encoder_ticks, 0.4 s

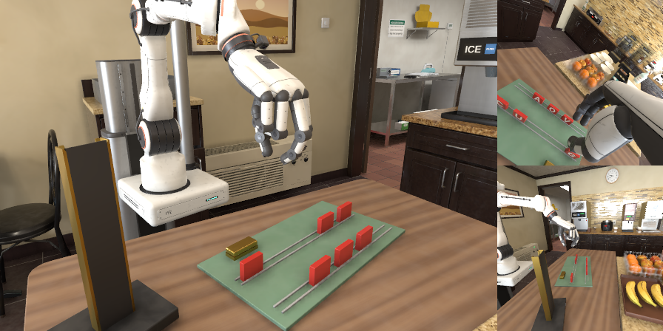R joints 6 -1 100 -2 53 -34, 629 -6 236, 0 0 -100, 99 14 0, 33, tips 21 39 177, 33 94 178, 9 94 178, -14 57 94, -31 56 84. Torso joints 430. Camera 1095 -450 421, -74 59 -32, 62 78 -2
2116,2033,3191,2024,2651,1662,33,21,39,177,33,94,178,9,94,178,-14,57,94,-31,56,84,430

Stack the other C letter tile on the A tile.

1983,2042,3255,1935,2543,1899,33,21,39,177,33,93,178,9,93,178,-14,57,94,-30,56,84,430
